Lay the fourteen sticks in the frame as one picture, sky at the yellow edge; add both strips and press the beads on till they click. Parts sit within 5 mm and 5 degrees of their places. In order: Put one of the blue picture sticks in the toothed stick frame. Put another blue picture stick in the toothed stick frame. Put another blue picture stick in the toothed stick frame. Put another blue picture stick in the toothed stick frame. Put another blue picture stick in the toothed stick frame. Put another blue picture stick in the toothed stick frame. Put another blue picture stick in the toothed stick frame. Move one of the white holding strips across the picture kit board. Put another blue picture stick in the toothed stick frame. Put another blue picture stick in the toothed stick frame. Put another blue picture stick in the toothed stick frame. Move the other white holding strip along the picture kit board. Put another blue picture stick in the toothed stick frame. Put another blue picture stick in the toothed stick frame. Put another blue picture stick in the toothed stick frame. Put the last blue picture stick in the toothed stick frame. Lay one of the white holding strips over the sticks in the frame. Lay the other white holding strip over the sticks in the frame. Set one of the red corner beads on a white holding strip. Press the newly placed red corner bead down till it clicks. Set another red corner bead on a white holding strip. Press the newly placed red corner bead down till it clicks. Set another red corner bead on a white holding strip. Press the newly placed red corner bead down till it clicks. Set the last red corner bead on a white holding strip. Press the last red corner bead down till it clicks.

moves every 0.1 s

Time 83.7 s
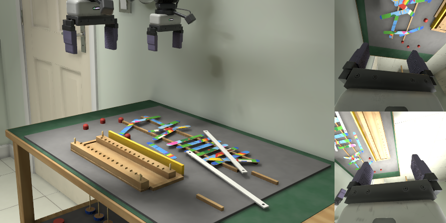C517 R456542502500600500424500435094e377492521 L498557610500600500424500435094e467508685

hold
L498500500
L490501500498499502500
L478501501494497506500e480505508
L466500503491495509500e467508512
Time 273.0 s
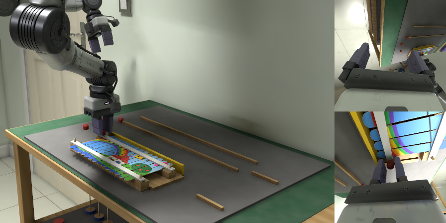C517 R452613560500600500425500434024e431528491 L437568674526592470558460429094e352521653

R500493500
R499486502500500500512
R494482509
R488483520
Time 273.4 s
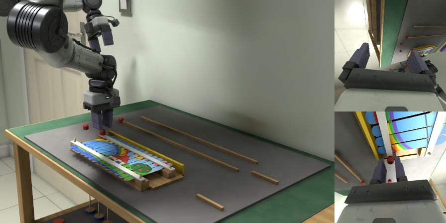C517 R452609560500600500425500434024e429528490 L437568674526592469558460429094e352521653

R481487532e488505522
R477493540e487507531
R476496543e486508536
R475498544e486506538
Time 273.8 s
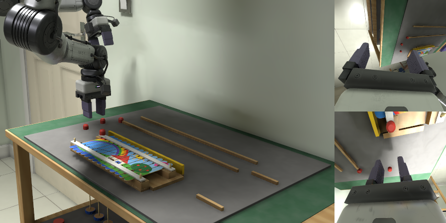C517 R442604577500600500425500434036e423530502 L437568674526592470558460429094e352521653

R475500542e487504538
R477502539e489503536
R482506530e494503529
R488510520
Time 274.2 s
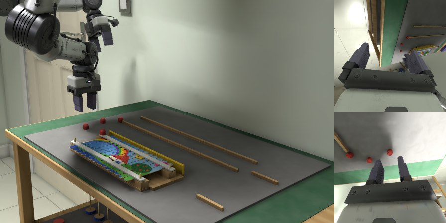C517 R433605593500600500425500434036e419532517 L437568674526592470558460429094e352521653

R494512509
R498512503
R500510500
R501506500
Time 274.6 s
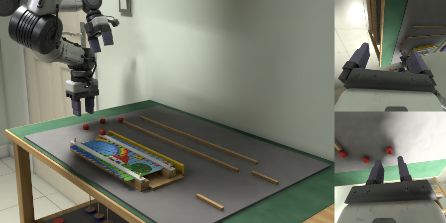C517 R431610596500600500425500434036e419532521 L437568674526592470558460429094e352521653

R500503500
hold
hold
hold
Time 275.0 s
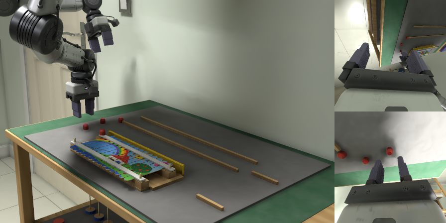C517 R431611596500600500425500434036e419533521 L437568674526592470558460429094e352521653

R503508496500500500496
R506515492
R506519492
R503518496
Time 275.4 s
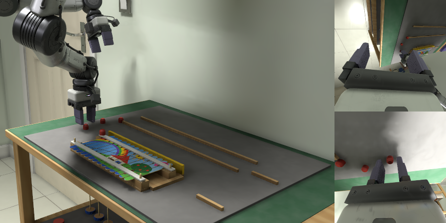C517 R433617593500600500425500434032e421533521 L437568674526592469558460429094e352521653

R501513499
R500508500
R500504500
hold
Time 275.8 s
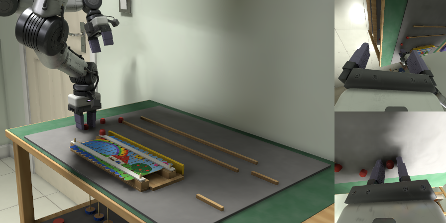C517 R433621593500600500425500434032e422534523 L437568674526592470558460429094e352521653

hold
R499500500500500500480
hold
hold
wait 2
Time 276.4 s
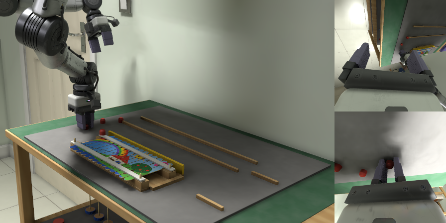C517 R433621593500600500425500434017e422534523 L437568674526592470558460429094e352521653

hold
hold
hold
R501492500e501500496
R501483499e498499492
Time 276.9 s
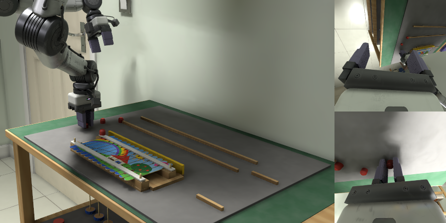C517 R433618593500600500425500434016e422534522 L437568674526592470558460429094e352521653

R500473497e493496487
R499467492e491494482
R500471477e492492470
R502479460e494490458
